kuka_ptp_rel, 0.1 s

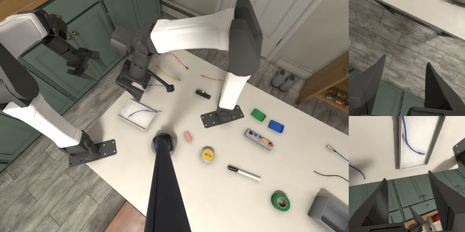R joints 56 9 100 48 73 1, 222 30 107, -3 47 -88, -85 45 27, 75. L joints 6 17 93 69 75 56, 377 188 101, -1 -27 -96, -77 62 -16, 75. Camera -106 -16 619, 35 -10 -93, -28 -96 0

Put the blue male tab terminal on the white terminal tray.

R: PTP_REL {A1 -0.90, A2 -0.67, A3 0.00, A4 1.02, A5 0.07, A6 -0.12}
R: GRIP(74.6)
